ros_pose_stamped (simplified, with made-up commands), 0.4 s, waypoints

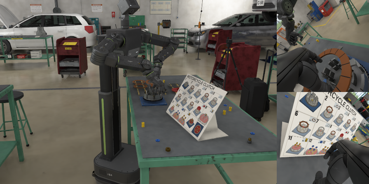R 454 -299 1008, 0 1 -100, 100 0 0, 20, tips 14 17 90, 14 62 92, 5 37 62, -8 34 56, -18 33 50. L 306 -16 994, 3 -11 -99, -18 98 -11, 47, tips 12 0 106, 13 -84 105, 5 -36 63, -8 -34 56, -18 -33 51. Base. Camera 975 -1692 1504, -41 86 -31, 90 43 0
right_pose: {position: {x: 0.4541, y: -0.2989, z: 1.0078}, orientation: {x: -0.707, y: -0.708, z: -0.001, w: 0.003}}
right_gripper: {position: 0.0202}
right_thumb: {thumb_x: 0.0136, thumb_y: 0.0166, thumb_z: 0.0905}
right_index: {index_x: 0.0136, index_y: 0.0619, index_z: 0.0917}
right_middle: {middle_x: 0.0049, middle_y: 0.0369, middle_z: 0.0619}
right_ring: {ring_x: -0.0085, ring_y: 0.0336, ring_z: 0.0556}
right_little: {little_x: -0.0180, little_y: 0.0328, little_z: 0.0498}
left_pose: {position: {x: 0.3062, y: -0.0158, z: 0.9938}, orientation: {x: -0.092, y: 0.994, z: -0.054, w: 0.008}}
left_gripper: {position: 0.0474}
left_thumb: {thumb_x: 0.0120, thumb_y: -0.0003, thumb_z: 0.1058}
left_index: {index_x: 0.0130, index_y: -0.0842, index_z: 0.1053}
left_middle: {middle_x: 0.0048, middle_y: -0.0363, middle_z: 0.0627}
left_ring: {ring_x: -0.0085, ring_y: -0.0338, ring_z: 0.0558}
left_little: {little_x: -0.0181, little_y: -0.0331, little_z: 0.0506}
base: {forward: 0.0000, left: 0.0000, turn_left: 0.000}

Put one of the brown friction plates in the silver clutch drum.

right_pose: {position: {x: 0.4541, y: -0.2990, z: 1.0077}, orientation: {x: -0.707, y: -0.708, z: -0.001, w: 0.003}}
right_gripper: {position: 0.0206}
right_thumb: {thumb_x: 0.0137, thumb_y: 0.0168, thumb_z: 0.0905}
right_index: {index_x: 0.0137, index_y: 0.0616, index_z: 0.0917}
right_middle: {middle_x: 0.0050, middle_y: 0.0364, middle_z: 0.0611}
right_ring: {ring_x: -0.0085, ring_y: 0.0337, ring_z: 0.0550}
right_little: {little_x: -0.0178, little_y: 0.0328, little_z: 0.0498}
left_pose: {position: {x: 0.3062, y: -0.0158, z: 0.9940}, orientation: {x: -0.092, y: 0.994, z: -0.054, w: 0.008}}
left_gripper: {position: 0.0806}
left_thumb: {thumb_x: 0.0105, thumb_y: 0.0239, thumb_z: 0.0967}
left_index: {index_x: 0.0150, index_y: -0.1157, index_z: 0.0863}
left_middle: {middle_x: 0.0048, middle_y: -0.0363, middle_z: 0.0620}
left_little: {little_x: -0.0179, little_y: -0.0331, little_z: 0.0507}
base: {forward: 0.0001, left: -0.0002, turn_left: 0.000}
